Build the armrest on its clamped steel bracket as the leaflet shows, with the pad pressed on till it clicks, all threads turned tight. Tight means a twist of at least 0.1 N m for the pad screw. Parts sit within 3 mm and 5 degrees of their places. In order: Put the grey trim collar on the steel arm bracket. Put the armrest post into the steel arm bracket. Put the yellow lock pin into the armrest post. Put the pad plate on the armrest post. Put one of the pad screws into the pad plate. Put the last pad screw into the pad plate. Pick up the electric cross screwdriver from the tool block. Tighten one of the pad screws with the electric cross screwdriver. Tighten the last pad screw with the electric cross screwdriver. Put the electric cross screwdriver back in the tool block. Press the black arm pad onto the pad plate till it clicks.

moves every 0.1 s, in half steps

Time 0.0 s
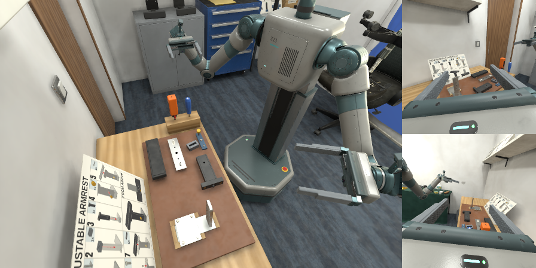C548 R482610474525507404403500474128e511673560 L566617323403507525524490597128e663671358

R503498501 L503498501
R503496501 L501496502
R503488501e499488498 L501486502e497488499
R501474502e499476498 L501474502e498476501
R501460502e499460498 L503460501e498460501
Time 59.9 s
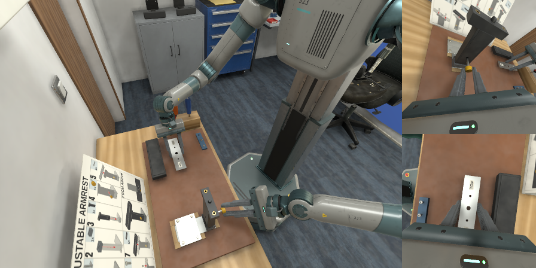C548 R467694391514595472405504469049e508632479 L518680317420558517475443578020e645605283

L489498498
L487498498
L487500498
L487498498
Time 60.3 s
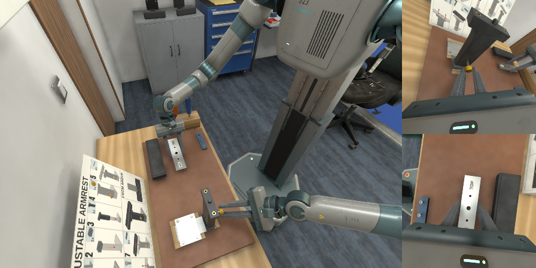C548 R467694391514595472405504469049e508632480 L515680316420558517475443578020e643605282

L487498498
L488498496
L488498496
L488498496
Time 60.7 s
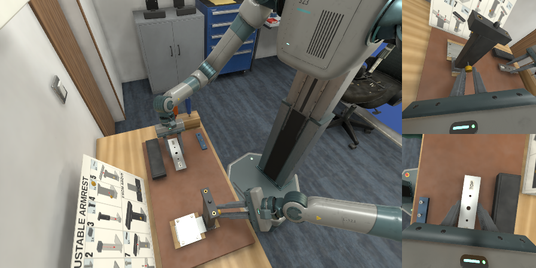C548 R467694391514595472405504469049e508632480 L513680316420558517475442578020e641604282

L489498498
L489498498
L489498498
L488498496
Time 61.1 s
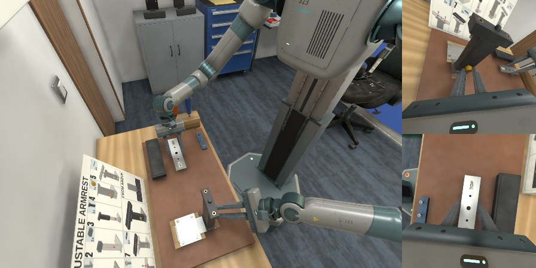C548 R467694391514595472405504469049e508632480 L511680315420558517475443578020e639604281

L489498498
L490498497
L494498500
hold
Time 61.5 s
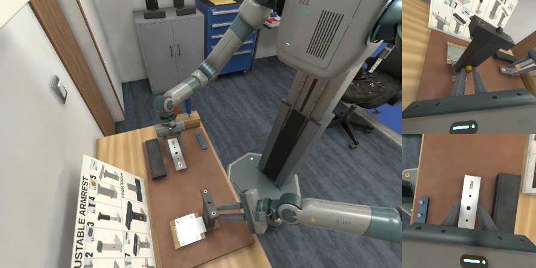C548 R467694391514595472405504469049e508632480 L509680314420558517475443578020e637604281

hold
L499498503500500500523
hold
hold
L501498502
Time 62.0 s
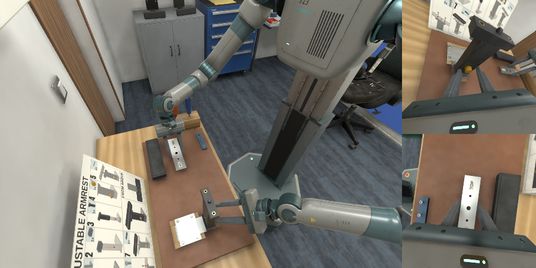C548 R467694391514595472405504469049e508632480 L509680314420558517475443578043e636604281

R501492502 L504496501
R503484501 L510490498
R504462499 L526480495
R506434493e486494492 L541466491
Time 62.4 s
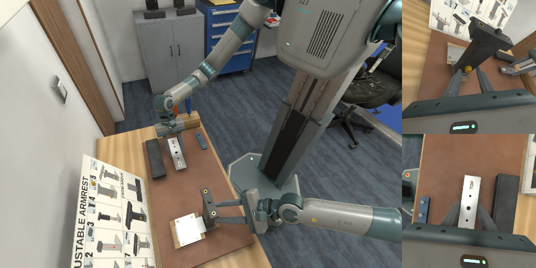C548 R468692391514595472405504469049e507631480 L510679314420558517475443578043e638603280

R509404484e481490483 L560448484
R515384471 L573430479
R522378456 L584416473500498500500
R529380440e449468453 L587408470
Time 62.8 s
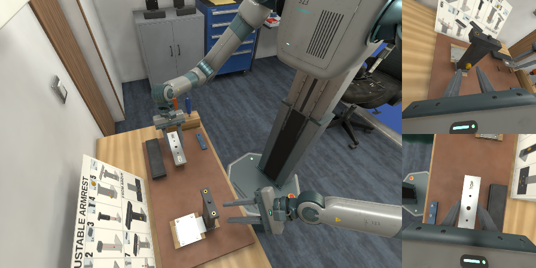C548 R469675387513595471405504469049e504629477 L521670311420558517475443578043e649594276

R534388426e438456446 L587408470
R539396415e431448440 L583410470
R543406408e432442431 L572422476
R549414401e446448417 L555440482
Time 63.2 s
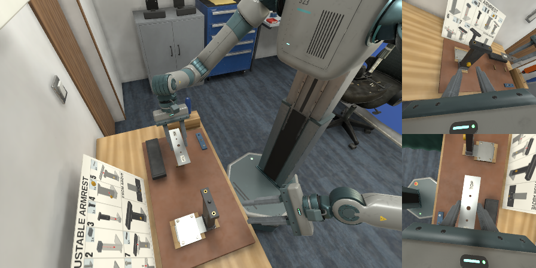C548 R475660375513595472405504469049e494622468 L533657306420558516474443578043e662579272

R551424394e452446409 L537462491
R553432389e467454397
R554440386e480460388
R555448384e482454387 L501496504
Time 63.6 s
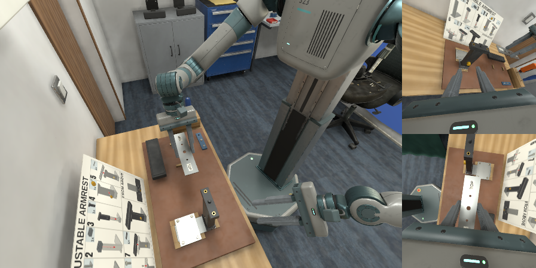C548 R484646355514595472405504469049e487614452 L539651304420558516474443578043e667573272

R557454381e492454386 L501496504500498500500
R556462379e503456382
R558470379e522466379
R559478376e534470379
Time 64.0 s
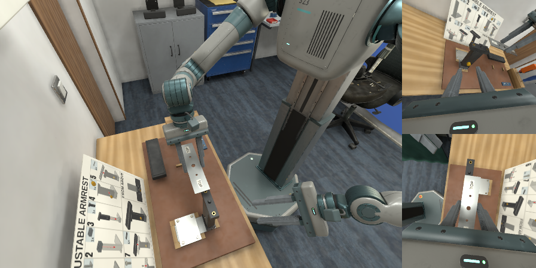C548 R493640335514595472405505469049e487607433 L539650303420558516474443578043e667574272

R558490379e542472382
R555504384e547476391
R547520402
R536528425
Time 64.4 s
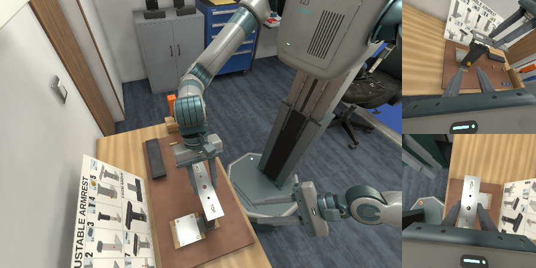C548 R501640317514595472405505469049e495603415 L540650303420558516474443578043e667574272

R521530454
R511522479
hold
R503504501
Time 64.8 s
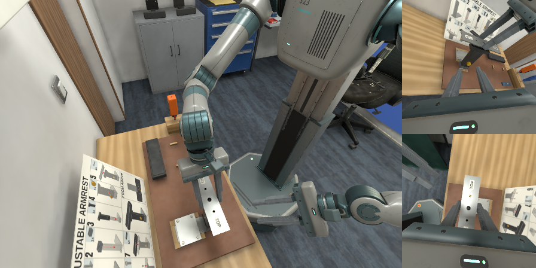C548 R505645308514595472405504469049e498603410 L540650304420558516474443578043e667574272

hold
hold
hold
hold
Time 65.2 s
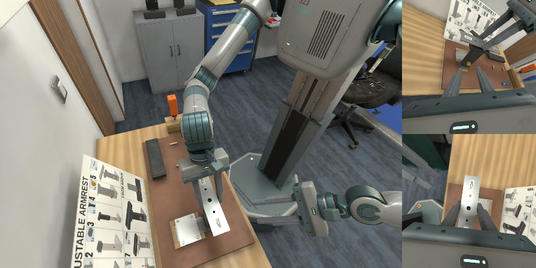C548 R505645308514595472405504469049e498603410 L540650304420558516474443578043e667574272

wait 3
R499496504 L499498504
hold
hold
R500498506
R500500506
R500504506
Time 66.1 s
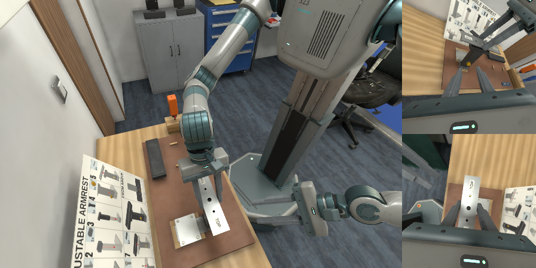C548 R505645309514595472405504469049e498603410 L539650304420558516474443578043e667574272

R500508506
R500510506 L501498504
R500510506500502500500
R499510504
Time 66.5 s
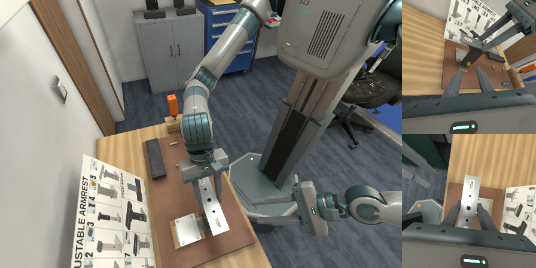C548 R505647309514595472405504469049e498604411 L539650304420558516474443578043e667574272

R501508504
R501508504
L501498504
hold
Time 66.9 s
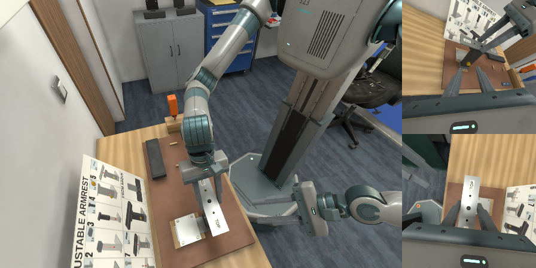C548 R505649309513595472405504470049e499605411 L539650304420558516474443578043e667574272

R499498504
hold
hold
R499498504500500500522
hold
